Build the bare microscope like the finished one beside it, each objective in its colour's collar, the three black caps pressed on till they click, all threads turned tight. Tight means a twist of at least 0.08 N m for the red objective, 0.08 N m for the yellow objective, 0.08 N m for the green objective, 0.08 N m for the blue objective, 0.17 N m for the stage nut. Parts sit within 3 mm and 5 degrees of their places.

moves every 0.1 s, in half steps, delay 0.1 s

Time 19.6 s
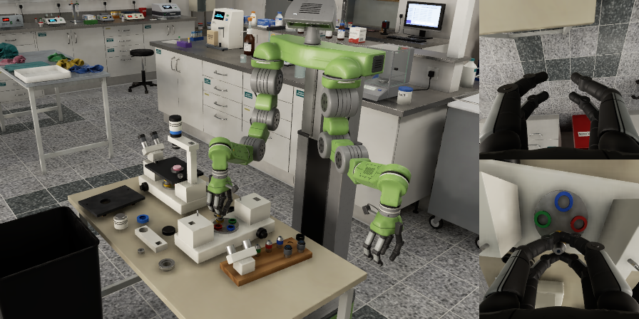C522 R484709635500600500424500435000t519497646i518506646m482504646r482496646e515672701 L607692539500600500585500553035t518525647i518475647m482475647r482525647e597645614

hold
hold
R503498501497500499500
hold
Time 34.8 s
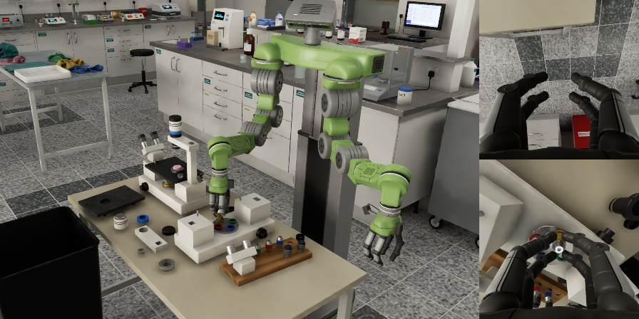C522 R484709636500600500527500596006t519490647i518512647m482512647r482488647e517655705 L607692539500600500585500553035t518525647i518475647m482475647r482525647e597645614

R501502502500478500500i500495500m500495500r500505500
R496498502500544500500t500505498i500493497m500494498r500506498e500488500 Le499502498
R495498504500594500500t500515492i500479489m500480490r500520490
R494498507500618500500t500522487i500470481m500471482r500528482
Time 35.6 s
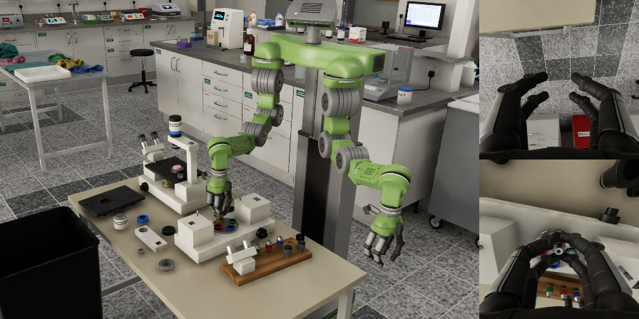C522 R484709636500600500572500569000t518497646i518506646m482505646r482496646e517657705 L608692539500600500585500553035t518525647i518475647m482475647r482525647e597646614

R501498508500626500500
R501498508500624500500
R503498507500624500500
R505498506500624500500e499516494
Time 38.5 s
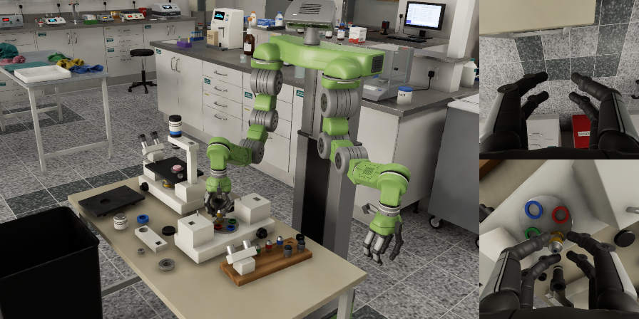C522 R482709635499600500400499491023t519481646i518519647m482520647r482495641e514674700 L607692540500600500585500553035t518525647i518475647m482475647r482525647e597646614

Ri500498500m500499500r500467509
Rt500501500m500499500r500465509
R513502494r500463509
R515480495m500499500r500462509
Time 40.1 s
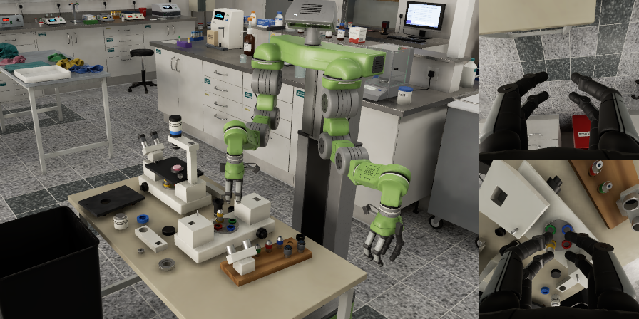C522 R497691628500600500490500401017t519483647i518517647m482517647r482483647e519654697 L607692539500600500585500553035t518525647i518475647m482475647r482525647e597646614

R541504484499408498500
R541508484500408500500
R541508484498406501500
R541512484498406501500
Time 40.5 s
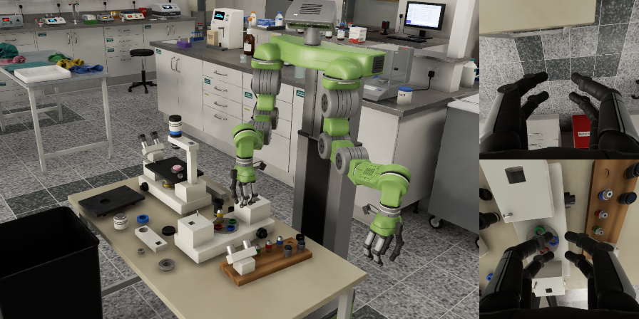C522 R507692623500600500560500420017t519483647i518517647m482517647r482483647e522651696 L607692539500600500585500553035t518525647i518475647m482475647r482525647e597646614

R542516486500406500500
R539516485500406500500
R539516485499408498500
R537518485499408498500
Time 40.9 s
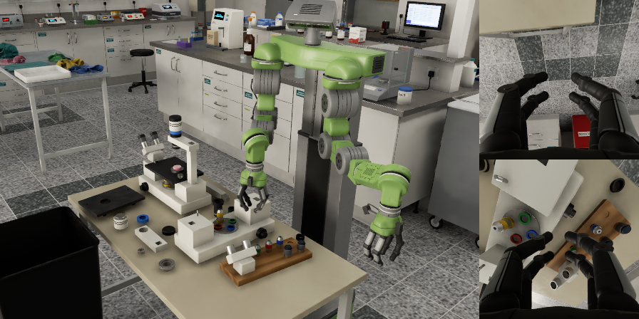C522 R515695619500600500597500475017t519483647i518517647m482517647r482483647e525650694 L607692539500600500585500553035t518525647i518475647m482475647r482525647e597646614

R537520485500406500500
R537520485498406501500
R538520487497408499500
R538522487499408498500
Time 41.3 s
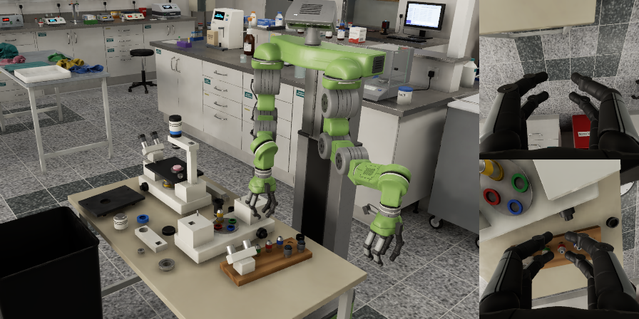C522 R523700616500600500591500540017t519483647i518517647m482517647r482483647e527649692 L607692539500600500585500553035t518525647i518475647m482475647r482525647e597646614

R535522486500406500500
R535522486498406501500
R535522486498408501500
R535522486500408500500
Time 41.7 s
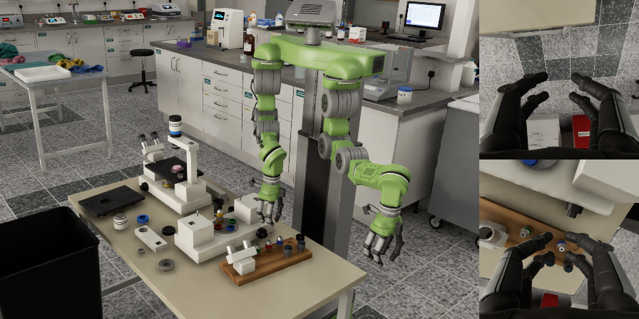C522 R530705613500600500547500588017t519483647i518517647m482517647r482483647e530648690 L607692539500600500585500553035t518525647i518475647m482475647r482525647e597646614

R535522486499408498500
R534520487497412499500
R532520488497420499500
R519510494498450501500
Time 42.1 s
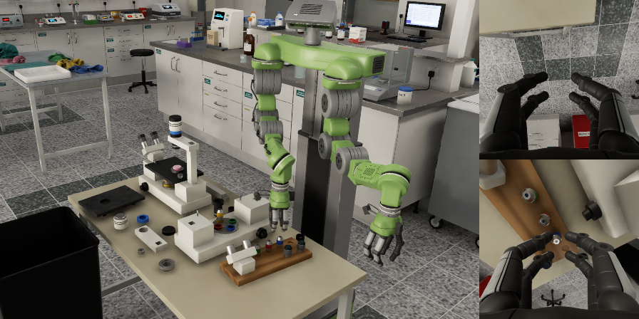C522 R537710609500600500485500599017t519483647i518517647m482517647r482483647e533648687 L607692539500600500585500553035t518525647i518475647m482475647r482525647e597646614

hold
R501498502500498500500
hold
hold
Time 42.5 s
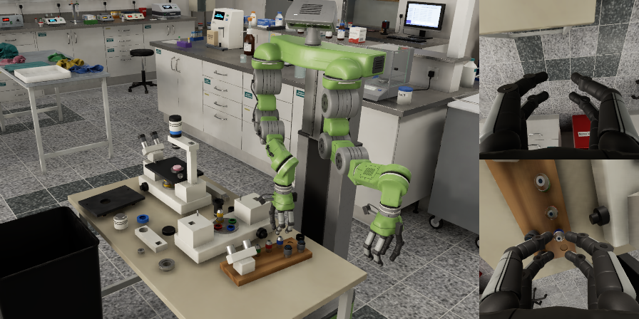C522 R539711608500600500470500595017t519483647i518517647m482517647r482483647e534647686 L607692539500600500585500553035t518525647i518475647m482475647r482525647e597646614

R500522504
R500544504
R500556504
R501548502497500499500
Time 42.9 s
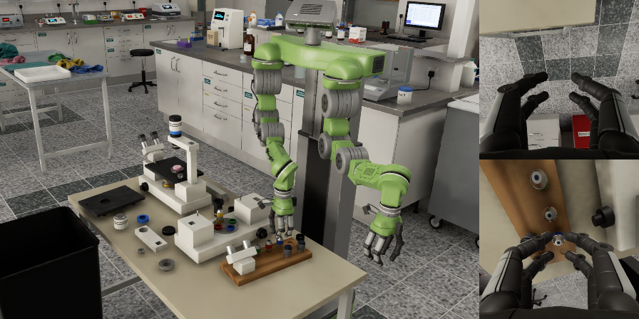C522 R539717609500600501470499596017t519483647i518517647m482517647r482483647e534649685 L607692539500600500585500553035t518525647i518475647m482475647r482525647e597646614

R501530502
hold
hold
Rt500503500i500497500m500496500r500504500
Rt500505500i500495500m500494500r500506500
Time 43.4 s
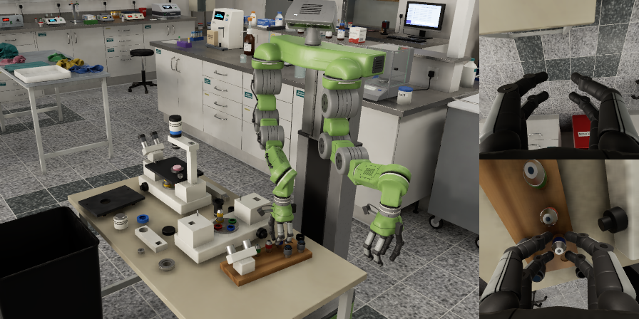C522 R539722608500600500470500595017t519483647i518517647m482517647r482483647e534653686 L607692539500600500585500553035t518525647i518475647m482475647r482525647e597646614

Rt500505500i500495500m500494500r500506500
Rt500505500i500494500m500494500r500506500
Rt500505500i500494500m500494500r500506500
Rt500505500i500494500m500494500r500506500
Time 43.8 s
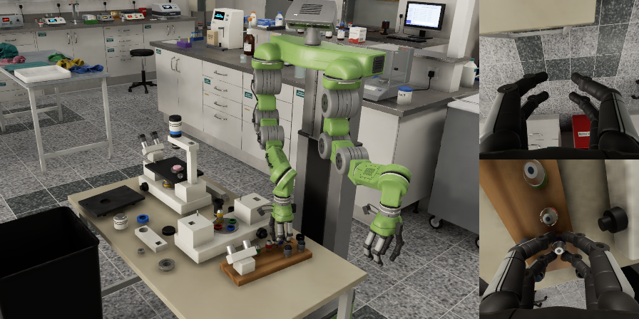C522 R539722608500600500470500595006t519489647i518511647m482511647r482489647e534653686 L607692539500600500585500553035t518525647i518475647m482475647r482525647e597646614

Rt500505500i500495500
Rt500509496i500487494m500486493r500514493
Rt500521488i500470482m500469481r500531481
Rt500531479i500457466m500456465r500543465
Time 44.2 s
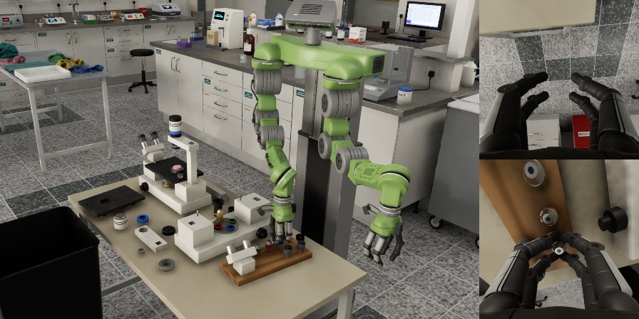C522 R539722608500600500470500595000t519494647i518506647m482506647r482494647e534653686 L607692539500600500585500553035t518525647i518475647m482475647r482525647e597646614

Rt500532476i500455462m500455461r500545461
R499496503t500532477m500455462r500545462
R499484503
R499468503500496500500
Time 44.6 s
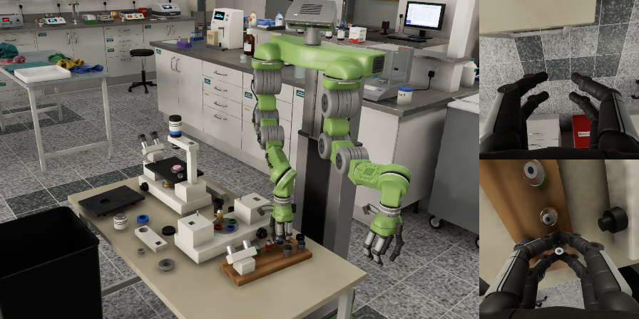C522 R539722608500600500470500595000t519496645i518505646m482504646r482495646e534653686 L607692539500600500585500553035t518525647i518475647m482475647r482525647e597646614

R492446510500476500500
R480430520500452500500
R453420532501428502500e483472525
R423422539501414502500
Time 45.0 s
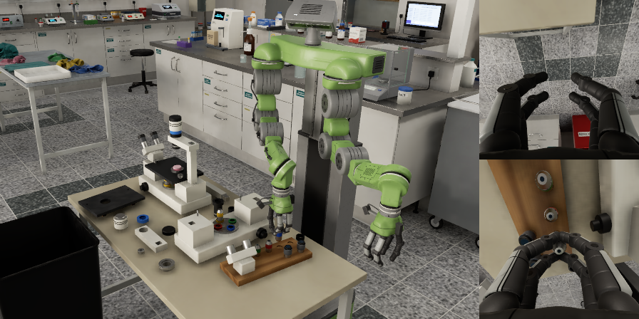C522 R537712610500600499455501589000t519496645i518505646m482504646r482496646e533649688 L607692539500600500585500553035t518525647i518475647m482475647r482525647e597646614

R396444538501408502500e464486527
R382470535503406501500e460502518
R374492532503406501500e459508512 Le500496500
R376502527501408502500e459504507
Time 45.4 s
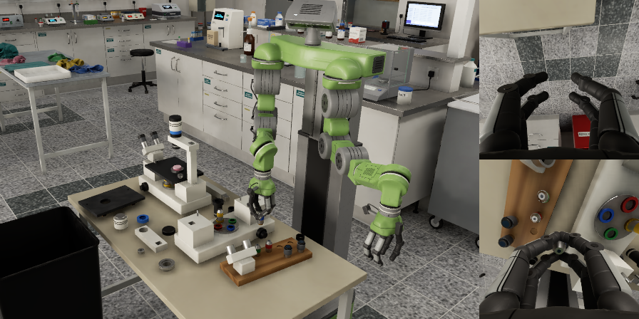C522 R518701617500600499411500546000t519496645i518505646m482504646r482496646e526646694 L607692539500600500585500553035t518525647i518475647m482475647r482525647e597646614

R393508526501420502500e465502505
R418510524501438502500
R452504515501464502500
hold
